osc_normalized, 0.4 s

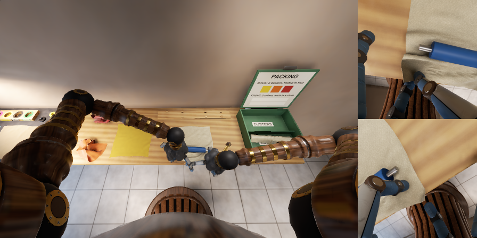R 360 -195 20, 26 5 -96, -96 -12 -27, 52, tips 0 -36 179, 146 0 157, 0 36 178, -145 0 158. L 386 14 37, 1 0 -100, 81 -59 0, 0, tips 0 3 180, 115 0 177, 3 -12 182, -119 -9 175. Base. Head 0 56. Camera 107 -2 872, 56 0 -83, 0 -100 0

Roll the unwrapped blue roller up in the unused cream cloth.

[0.000, 0.000, 0.000, 0.000, 0.000, 0.000, 0.47, 0.000, 0.000, 0.000, 0.000, 0.000, 0.000, 0.000, 0.000, 0.000, 0.007, 0.000, 0.007, 0.001, -0.001, 0.004, 0.007, -0.002, -0.316, 1.00, 0.000, 0.000, 0.000, 0.000, 0.000, 0.000, 0.000, 0.000, 0.000, 0.000, 0.000, 0.000, 0.000, 0.000, 0.000, 0.000, 0.000]
